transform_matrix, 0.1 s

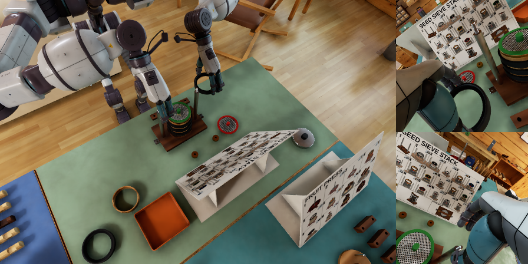R 713 13 259, 0 0 -100, 100 -7 0, 54, tips 21 22 153, 34 94 154, 9 98 154. L 608 279 136, 0 0 -100, -100 -9 0, 103, tips 21 4 153, 33 -120 155, 9 -119 154. Base. Camera 1147 -133 937, -37 27 -89, 51 86 5
right matrix: 0.074 0.997 -0.005 0.713 0.997 -0.074 0.003 0.013 0.003 -0.005 -1.000 0.259; gripper: 0.054; thumb: 0.021 0.022 0.153; index: 0.034 0.094 0.154; middle: 0.009 0.098 0.154
left matrix: 0.093 -0.996 0.003 0.608 -0.996 -0.093 0.002 0.279 -0.002 -0.003 -1.000 0.136; gripper: 0.103; thumb: 0.021 0.004 0.153; index: 0.033 -0.120 0.155; middle: 0.009 -0.119 0.154
base: 0.000 0.000 0.000

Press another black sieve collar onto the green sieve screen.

right matrix: 0.152 0.988 -0.005 0.732 0.988 -0.152 -0.005 -0.034 -0.006 -0.004 -1.000 0.250; gripper: 0.074; thumb: 0.021 0.010 0.153; index: 0.034 0.105 0.154; middle: 0.009 0.109 0.154
left matrix: 0.058 -0.998 -0.006 0.590 -0.998 -0.058 -0.007 0.234 0.006 0.006 -1.000 0.154; gripper: 0.088; thumb: 0.022 -0.012 0.155; index: 0.033 -0.113 0.156; middle: 0.009 -0.110 0.154
